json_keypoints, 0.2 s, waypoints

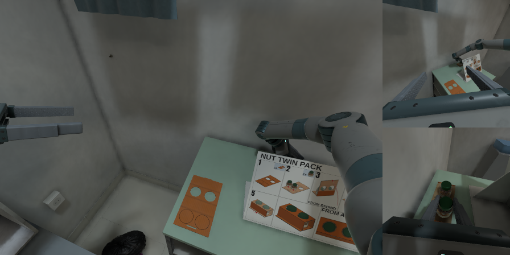R 489 -731 88, -46 -65 -60, -81 58 0, 43. L 576 119 516, 21 -92 -34, -93 -30 22, 128. Base. Camera 136 -31 794, 71 -27 -65, -35 -94 0
{"right": {"points": [544.2, -652.8, 160.9, 514.1, -748.7, 88.3, 463.1, -712.5, 88.5]}, "left": {"points": [550.8, 228.8, 557.0, 507.4, 97.0, 532.4, 644.8, 141.1, 499.3]}, "base": [0.0, 0.0, 0.000]}

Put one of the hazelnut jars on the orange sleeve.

{"right": {"points": [562.6, -620.3, 181.1, 528.6, -713.8, 109.0, 485.6, -683.4, 109.1]}, "left": {"points": [550.5, 229.0, 557.0, 507.2, 97.1, 532.3, 644.6, 141.2, 499.5]}, "base": [0.1, 0.0, 0.000]}
